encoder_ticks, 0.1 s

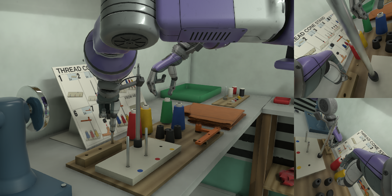R joints 121 44 -98 113 69 -52 37, 517 -56 182, 0 0 -100, 77 64 0, 35, tips 15 22 124, 23 72 125, 6 72 125, -10 40 66. L joints 121 43 -116 91 84 -30 13, 587 133 90, 0 0 -100, -76 64 0, 0, tips 15 -36 124, 16 -55 126, 6 -43 69, -10 -40 61. Torso joints 416. Base. Camera 41 734 360, 55 -81 -21, -82 -57 1
3424,2550,930,3328,2830,1453,2467,35,15,22,124,23,72,125,6,72,125,-10,40,66,3419,2537,732,3083,3002,1708,2193,0,15,-36,124,16,-55,126,6,-43,69,-10,-40,61,416,0,0,2048

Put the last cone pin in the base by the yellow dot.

3422,2550,929,3328,2829,1454,2467,35,15,22,124,23,72,125,6,72,125,-10,41,65,3441,2544,736,3095,3019,1688,2187,0,16,-43,123,17,-47,124,6,-43,68,-10,-40,59,417,0,0,2048
